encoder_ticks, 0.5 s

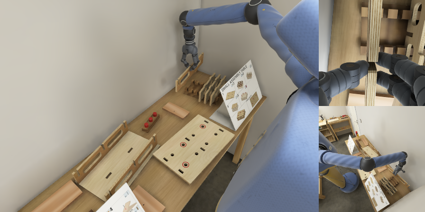R joints 100 43 -124 58 -75 21 -89, 900 -605 218, -7 -1 -100, -97 -23 7, 6, tips 0 -15 176, 15 13 178, -15 14 177. Torso joints 853. Base. Camera 45 472 1083, 56 -49 -67, -70 -72 -5
3190,2532,635,2702,1197,2283,1040,6,0,-15,176,15,13,178,-15,14,177,853,0,0,2048

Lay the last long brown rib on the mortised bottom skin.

3210,2530,671,2871,1194,2231,1196,0,0,11,163,15,-8,169,-15,-6,169,852,0,0,2048
